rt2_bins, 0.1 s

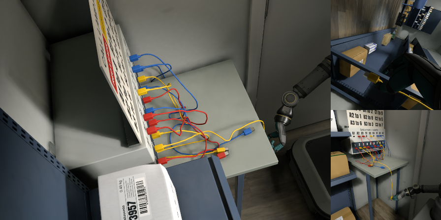R 449 -49 577, 87 13 -47, -15 99 0, 15, tips 12 20 104, 13 58 105, 6 37 62. Base. Camera 772 489 1883, 2 -54 -84, -96 22 -17

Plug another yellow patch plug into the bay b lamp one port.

0 131 128 126 128 128 128 209 128 128 128 128 128 128 128 128 128 128 128 128
